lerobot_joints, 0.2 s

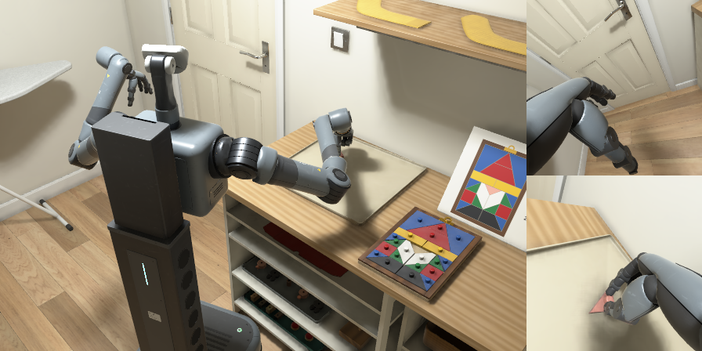R joints 31 55 -29 93 47 -62 26, 669 -329 33, 0 0 -100, 100 8 0, 2, tips 17 32 123, 24 57 125, 6 44 73, -13 40 65. L joints 8 49 31 131 58 -108 16, 451 426 228, 0 0 -100, -100 0 0, 96, tips 17 13 122, 29 -106 123, 6 -107 125, -18 -107 121. Torso joints 575. Base. Camera -999 -796 1105, 74 36 -57, 42 -91 -3
{"right_j1.pos": 31.4, "right_j2.pos": 54.8, "right_j3.pos": -28.9, "right_j4.pos": 92.9, "right_j5.pos": 46.8, "right_j6.pos": -62.4, "right_j7.pos": 26.4, "right_grip.pos": 2, "right_thumb_x.pos": 16.7, "right_thumb_y.pos": 32.5, "right_thumb_z.pos": 123.1, "right_index_x.pos": 24.4, "right_index_y.pos": 57.1, "right_index_z.pos": 124.8, "right_middle_x.pos": 5.6, "right_middle_y.pos": 44.0, "right_middle_z.pos": 73.1, "right_ring_x.pos": -13.1, "right_ring_y.pos": 40.4, "right_ring_z.pos": 65.2, "left_j1.pos": 7.6, "left_j2.pos": 48.8, "left_j3.pos": 31.0, "left_j4.pos": 130.9, "left_j5.pos": 57.8, "left_j6.pos": -108.2, "left_j7.pos": 15.9, "left_grip.pos": 100, "left_thumb_x.pos": 16.9, "left_thumb_y.pos": 12.6, "left_thumb_z.pos": 122.0, "left_index_x.pos": 29.1, "left_index_y.pos": -106.0, "left_index_z.pos": 123.5, "left_middle_x.pos": 5.6, "left_middle_y.pos": -106.9, "left_middle_z.pos": 124.6, "left_ring_x.pos": -18.0, "left_ring_y.pos": -107.0, "left_ring_z.pos": 121.0, "t1.pos": 574.9, "forward.pos": 0.0, "left.pos": 0.0, "turn_left.pos": 0.0}

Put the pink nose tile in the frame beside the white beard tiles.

{"right_j1.pos": 31.5, "right_j2.pos": 54.7, "right_j3.pos": -29.0, "right_j4.pos": 92.7, "right_j5.pos": 46.8, "right_j6.pos": -62.5, "right_j7.pos": 26.4, "right_grip.pos": 0, "right_thumb_x.pos": 17.3, "right_thumb_y.pos": 34.6, "right_thumb_z.pos": 122.5, "right_index_x.pos": 24.4, "right_index_y.pos": 54.2, "right_index_z.pos": 123.8, "right_middle_x.pos": 5.6, "right_middle_y.pos": 44.0, "right_middle_z.pos": 70.1, "right_ring_x.pos": -13.2, "right_ring_y.pos": 40.4, "right_ring_z.pos": 62.2, "left_j1.pos": 7.7, "left_j2.pos": 48.9, "left_j3.pos": 30.9, "left_j4.pos": 130.8, "left_j5.pos": 57.8, "left_j6.pos": -108.2, "left_j7.pos": 15.9, "left_grip.pos": 100, "left_thumb_x.pos": 16.9, "left_thumb_y.pos": 12.6, "left_thumb_z.pos": 122.0, "left_index_x.pos": 29.1, "left_index_y.pos": -106.0, "left_index_z.pos": 123.5, "left_middle_x.pos": 5.6, "left_middle_y.pos": -106.9, "left_middle_z.pos": 124.6, "left_ring_x.pos": -18.0, "left_ring_y.pos": -107.0, "left_ring_z.pos": 121.0, "t1.pos": 574.8, "forward.pos": 0.0, "left.pos": -0.3, "turn_left.pos": 0.0}
